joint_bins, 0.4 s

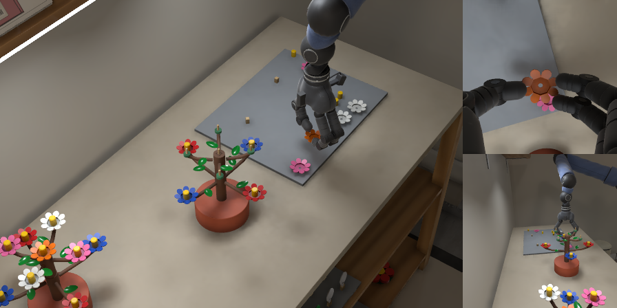R joints 119 37 -125 121 -64 13 28, 646 -182 73, -3 2 -100, -78 62 3, 34, tips 0 -28 160, 15 28 161, -15 27 160. Torso joints 550. Base. Camera 306 1153 1390, 27 -65 -71, -93 -36 -3

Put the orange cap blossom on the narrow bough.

142 113 139 114 122 153 103 31 128 128 128 128 128 128 128 128 128 129 128 128 128
